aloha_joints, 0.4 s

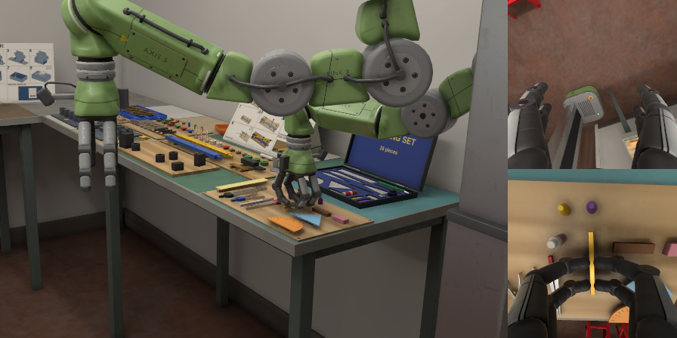R joints -23 7 31 55 142 114 -20, 507 -17 7, 0 0 -100, -100 -10 0, 4, tips 18 -10 130, 18 10 130, -18 9 130, -18 -10 130. L joints 54 -18 89 45 114 155 -143, 320 532 217, 0 0 -100, 92 -38 0, 126, tips 18 74 147, 18 -74 147, -18 -74 147, -18 74 147. Torso joints 772. Base. Camera -635 862 495, 80 -53 -26, -55 -84 3
[0.950, -0.316, 1.546, 0.783, 1.986, 2.706, -2.495, 1.00, 0.018, 0.074, 0.147, 0.018, -0.074, 0.147, -0.018, -0.074, 0.147, -0.018, 0.074, 0.147, -0.400, 0.128, 0.543, 0.958, 2.486, 1.988, -0.354, 0.03, 0.018, -0.010, 0.130, 0.018, 0.010, 0.130, -0.018, 0.009, 0.130, -0.018, -0.010, 0.130, 0.772, 0.000, 0.000, 0.000]

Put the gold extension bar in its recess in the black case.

[0.949, -0.317, 1.546, 0.783, 1.985, 2.707, -2.495, 1.00, 0.018, 0.074, 0.147, 0.018, -0.074, 0.147, -0.018, -0.074, 0.147, -0.018, 0.074, 0.147, -0.314, 0.068, 0.650, 1.028, 2.388, 2.167, -0.297, 0.00, 0.018, -0.009, 0.130, 0.018, 0.006, 0.128, -0.018, 0.006, 0.128, -0.018, -0.006, 0.128, 0.772, 0.000, 0.000, 0.000]
